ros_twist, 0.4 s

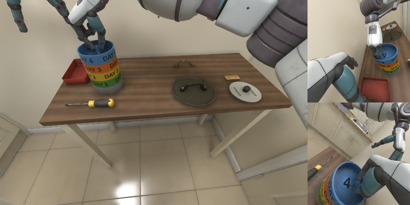R 652 375 180, 18 6 -98, -29 96 1, 4, tips 22 41 153, 24 74 155, 9 56 78. L 640 553 245, 0 0 -100, -82 58 0, 119, tips 21 16 151, 30 -131 152, 6 -133 153. Base. Camera 248 22 400, 62 18 -76, 28 -96 0

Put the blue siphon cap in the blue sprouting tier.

right_twist: {linear: {x: 0.000, y: -0.002, z: -0.005}, angular: {x: 0.00, y: 0.00, z: 0.00}}
right_gripper: {position: 0.007}
right_thumb: {thumb_x: 0.000, thumb_y: -0.009, thumb_z: 0.001}
right_index: {index_x: -0.001, index_y: 0.008, index_z: 0.001}
right_middle: {middle_x: 0.000, middle_y: 0.000, middle_z: 0.000}
left_twist: {linear: {x: 0.000, y: 0.000, z: 0.000}, angular: {x: 0.00, y: 0.00, z: 0.00}}
left_gripper: {position: 0.119}
left_thumb: {thumb_x: 0.000, thumb_y: 0.000, thumb_z: 0.000}
left_index: {index_x: 0.000, index_y: 0.000, index_z: 0.000}
left_middle: {middle_x: 0.000, middle_y: 0.000, middle_z: 0.000}
cmd_vel: {linear: {x: 0.000, y: 0.000}, angular: {z: 0.000}}
